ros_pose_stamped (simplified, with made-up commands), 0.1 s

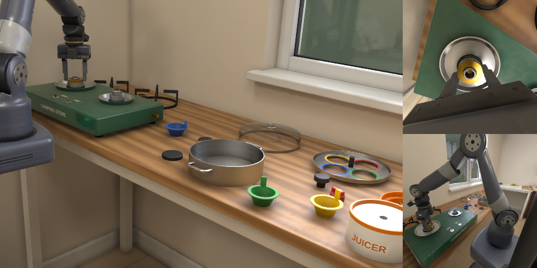R 424 279 958, 0 0 -100, 78 -63 0, 56. Base. Camera -388 -1279 1350, 65 69 -33, 74 -67 5
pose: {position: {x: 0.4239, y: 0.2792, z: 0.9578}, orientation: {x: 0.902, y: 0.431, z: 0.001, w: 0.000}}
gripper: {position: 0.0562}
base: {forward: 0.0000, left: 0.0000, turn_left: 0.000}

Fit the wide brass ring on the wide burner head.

pose: {position: {x: 0.4241, y: 0.2793, z: 0.9571}, orientation: {x: 0.902, y: 0.431, z: 0.001, w: 0.000}}
gripper: {position: 0.0712}
